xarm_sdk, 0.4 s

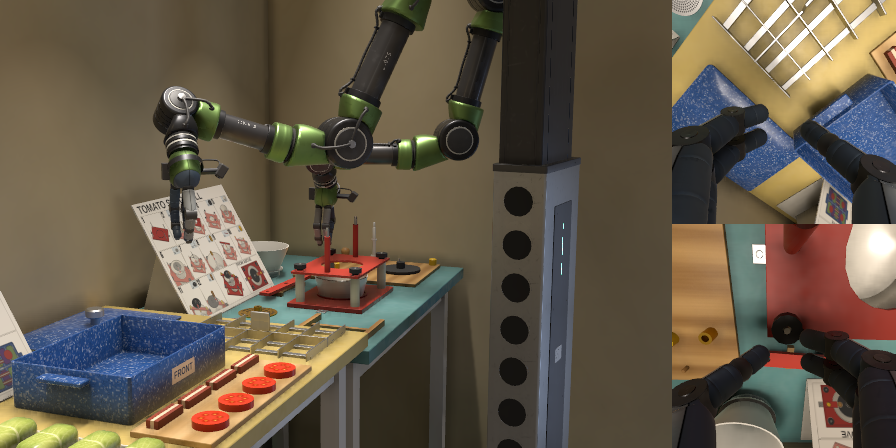R 453 -40 130, 0 0 -100, -29 96 0, 25, tips 0 -21 144, 12 21 145, -12 21 146. L 353 630 253, 0 0 -100, -79 61 0, 27, tips 0 23 145, 12 -21 147, -12 -21 147. Base. Camera -736 1902 536, 51 -85 -16, -86 -51 0
right.set_servo_cartesian([453.0, -39.5, 129.6, 179.8, 0.2, -163.4])
right.set_gripper_position(168)
right.move_thumb(0.0, -20.8, 144.0)
right.move_index(11.5, 21.4, 145.3)
right.move_middle(-11.5, 21.1, 145.7)
left.set_servo_cartesian([352.8, 630.3, 253.3, -180.0, 0.2, -127.9])
left.set_gripper_position(182)
left.move_thumb(0.0, 22.8, 145.3)
left.move_index(11.5, -21.4, 146.8)
left.move_middle(-11.5, -21.4, 146.8)
base.move(0.0, 0.0, 0.0)

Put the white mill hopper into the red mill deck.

right.set_servo_cartesian([519.8, -38.5, 125.5, 182.3, 0.5, -158.1])
right.set_gripper_position(147)
right.move_thumb(0.0, -23.1, 145.8)
right.move_index(11.5, 22.3, 146.3)
right.move_middle(-11.5, 22.1, 146.7)
left.set_servo_cartesian([353.3, 630.4, 253.1, -180.0, 0.2, -127.9])
left.move_thumb(0.0, 22.4, 145.9)
left.move_index(11.5, -21.4, 146.9)
left.move_middle(-11.5, -21.4, 146.9)
